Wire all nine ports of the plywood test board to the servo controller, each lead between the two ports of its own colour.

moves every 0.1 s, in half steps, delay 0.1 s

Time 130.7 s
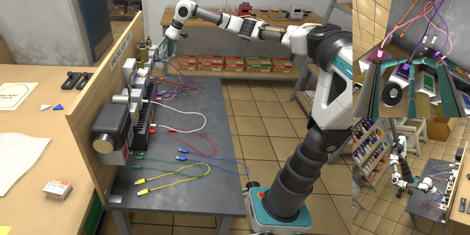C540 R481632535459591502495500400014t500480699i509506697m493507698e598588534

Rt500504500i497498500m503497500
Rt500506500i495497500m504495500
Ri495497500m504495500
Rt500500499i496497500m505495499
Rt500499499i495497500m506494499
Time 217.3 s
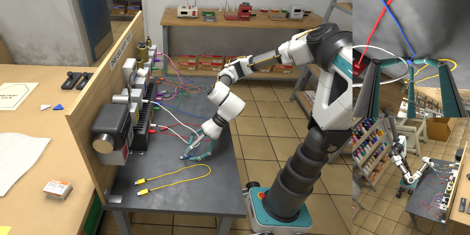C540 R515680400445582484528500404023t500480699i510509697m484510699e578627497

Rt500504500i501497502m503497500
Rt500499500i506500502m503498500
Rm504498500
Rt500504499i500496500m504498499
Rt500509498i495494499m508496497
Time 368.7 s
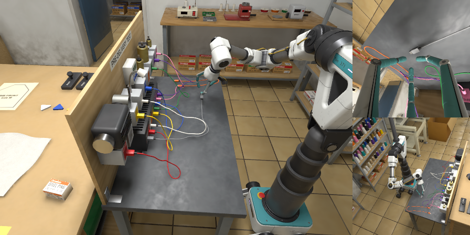C540 R541667514481587546408500461033t500477700i520511699m480512699e627628528

R498538486501514502500t500496500m497502500e499554459
R496552482500516500500e499562450
R498550486500514500500e504552456
R500546489e511534471
R502540495e516522482
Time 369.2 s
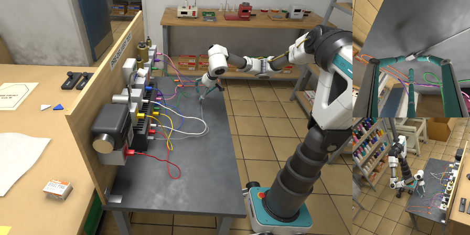C540 R540676512485587547405500470040t500473700i522513699m477513700e626637520

R501524497
hold
R502508499i508501503
Rt500503500i505500503m502498500
Rt500505500i502498503m504497500
R503504501502500499500t500505500m504497500
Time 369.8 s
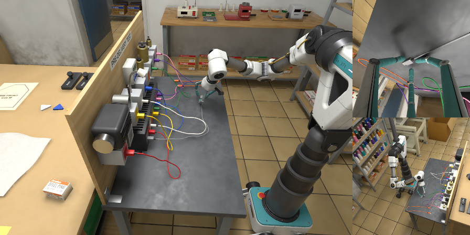C540 R540679511485587547404499471034t500474700i514511697m478513699e627640517

Rt500505500i502498503m504498500
Rt500505500i502498503m504498500
Rt500505500i501498502m504498500
Rt500501500i500497502m504498500
Ri504500502m504498500
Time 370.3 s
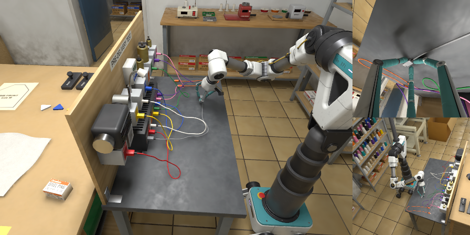C540 R540680511485587547404500471019t500482700i509508698m484509699e628640517

Rm504498500
Rm504498500
Rt500502499i503499501m501499499
Rt500511496i492492496m511493495
Rt500520493i481486491m522487490
Rt500525490i473482486m529482485
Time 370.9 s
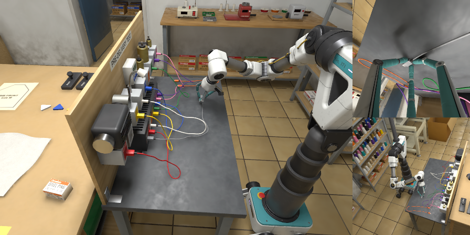C540 R540680512485587548404500471014t500483699i507507698m489507699e628640517

Rt500518494i484488493m516486492
Ri487488493m513486493
Ri486488493m516487492
hold
hold
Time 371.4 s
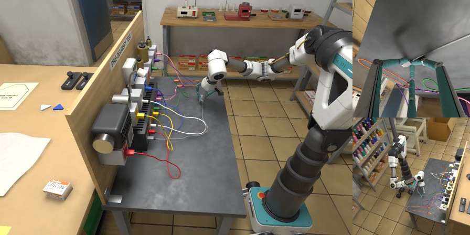C540 R540680512485587548404500471009t500484699i504506697m493507698e628640517

hold
hold
R502498499
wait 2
R501498508500484500500
R500498515500470500500
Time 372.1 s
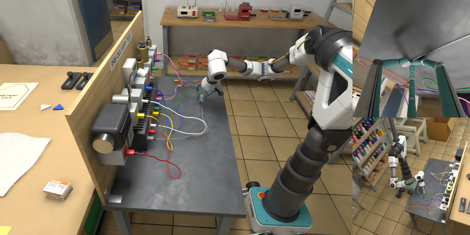C540 R540680512485587547405500470009t500484699i504506697m494507698e628640517

R499498522500460500500
R497498523500456500500t500519494i484487492m518486491
R495498522500456500500t500517494i486488493m516487492
R493496523498458501500t500519494i484487492m518486491
R489498525498458501500t500517494i486488493m516487492
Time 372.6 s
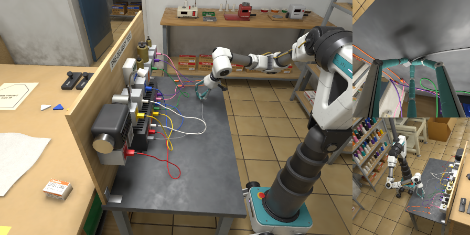C540 R538680516472587541418500442009t500484699i504506697m494507698e637633526

R484498527501458502500
R480498529501458502500
R481498526501460502500
R486498517500474500500t500512496i493492496m509491495
R494498507500486500500t500501499i506500500m496499499
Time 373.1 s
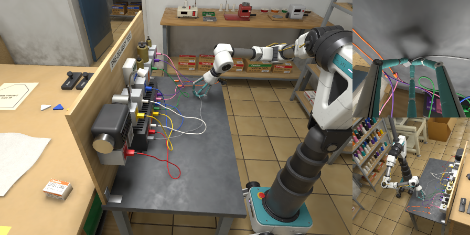C540 R534680522460587530440500420009t500484699i504506697m493507698e645622533

Rt500494501i515505503m488504502
Rt500493501i517506503m486504502
Rt500494501i517506503m489504502
Rt500498500i517506503m496502500
Ri517506504
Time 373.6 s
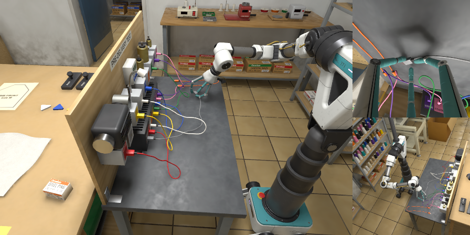C540 R533680523459587528443500418030t500476699i512509697m479512700e646620534

Rt500501500i518506504m501500500
Ri519506505
Ri520506505
Ri521506505
Ri521507505
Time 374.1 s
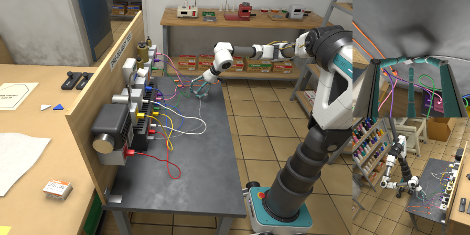C540 R533679523459586528443500418031t500476699i515510697m480512700e646620534

Ri522507505
Ri523508506
Ri524508506
Ri525508506
R502510495499508498500i525509505
R499512494499522498500i526509505
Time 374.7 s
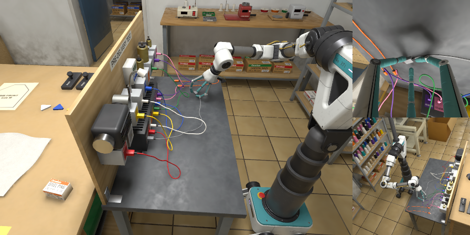C540 R533679523458586528443500418032t500476699i516510698m480512700e646620534

R498512495499534498500i526509505
R497514493499540498500i527510505
R495516494499542498500
R495518494499542498500i526512506
R496518495501542497500i527514506
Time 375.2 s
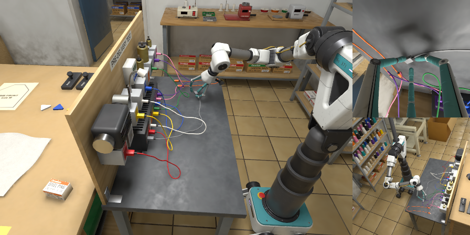C540 R532679523466587536426499433032t500476699i518508698m480512700e639627530

R496520495501542497500i527516506
R494522496502538499500t500505500i504506504m505497500
Ri499504503
Rt500505500i498503503m505497500
R501512502500504500500t500499500i501501503m505497500
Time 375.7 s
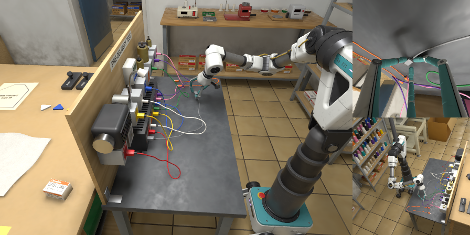C540 R532680522478587544410500456022t500480700i511506697m483510700e630635523

Rt500499500i502500503m505497500
Ri502499503m505497500
Ri502499503m505497500
Ri501498502m501499499
Ri504500502m502498499
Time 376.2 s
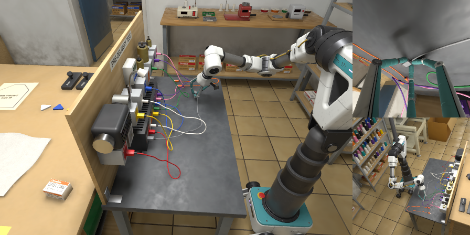C540 R532680523479587544410500457013t500481699i505505698m490506700e629635523

Rt500508498i495494498m512493495
Rt500517494i484488492m523486489
Rt500525491i475483486m530481484
Rm527481485
Rt500523492m528482485
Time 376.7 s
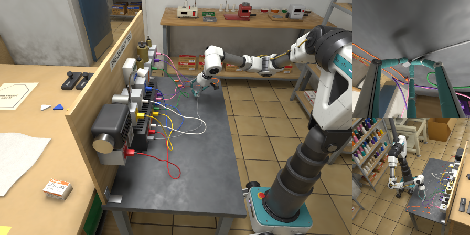C540 R532681523479587545410500457008t500482698i503504697m494506699e629635523

hold
hold
R501498497500500500500
hold
hold
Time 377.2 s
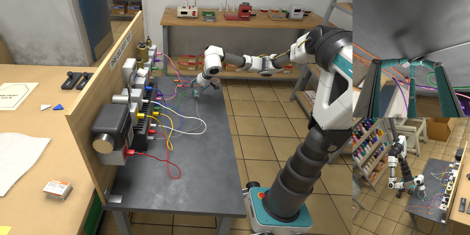C540 R532681523479587545410500457007t500483698i502504697m497507698e629635523

hold
R501496497
R501496497500500500500
Ri478484487m524481486
Ri479484487m524481485
Rt500517495i485488491m517485490
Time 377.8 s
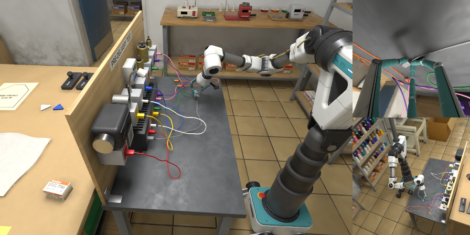C540 R532681523479587545410501457007t500483698i502504697m497507698e629635523

Rt500506498i497496497m504495497
Rt500499500i504500500m496501500
Ri505500500m495501500
Rt500499500i505500501m494501501
Rt500499499i504501500
